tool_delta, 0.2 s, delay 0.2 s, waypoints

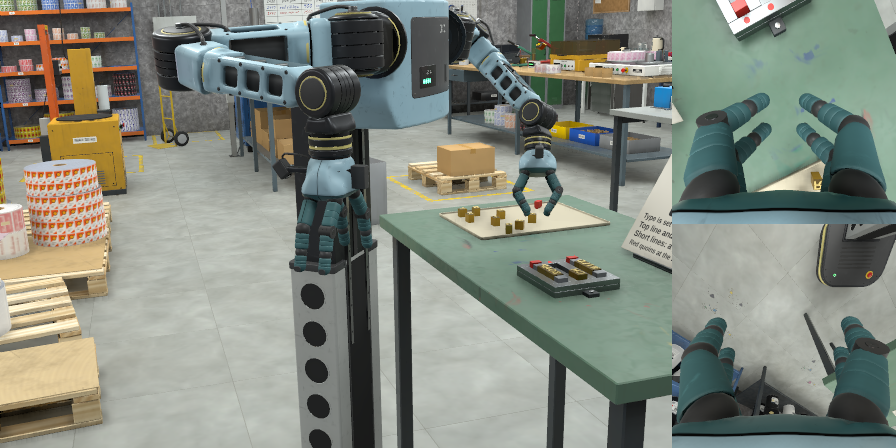R -14 298 1001, 0 100 0, 46 0 89, 112, tips 19 -66 131, 19 66 131, -19 66 131, -19 -66 131. L 440 411 1644, -9 91 -41, -98 0 22, 29, tips 19 23 131, 19 -22 131, -19 -22 131, -19 22 131. Base. Camera 1369, -1 25 97, 100 4 0

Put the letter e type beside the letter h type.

R499500500t500500500i500500500m500500500r500500500 L381536456493500515500t500500500i500500500m500499500r500500500 B499500500
